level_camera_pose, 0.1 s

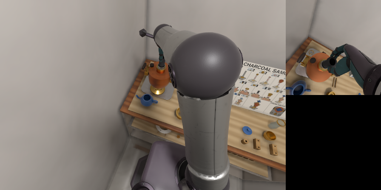R 113 521 560, -2 100 0, 45 1 89, 35, tips 15 20 124, 24 70 126, 6 71 125, -10 43 56, -22 42 51. Base. Camera 858, 0 86 51, 100 0 0
R528630390498600500545501589035t500500500i500500500m500500500r500500500l500500500 B500500500

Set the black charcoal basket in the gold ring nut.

R528633390498600500545501589020t502519496i499490498m499491498
